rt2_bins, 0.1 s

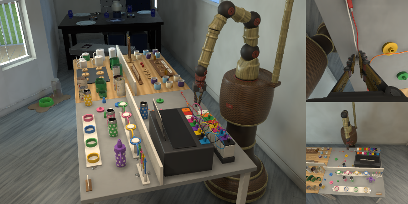R 381 -149 69, -10 -14 -98, 82 -57 0, 11. Base. Camera 1840 1162 1102, -55 -69 -47, -78 63 -1

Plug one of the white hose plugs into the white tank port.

0 128 128 130 128 128 128 254 128 128 128
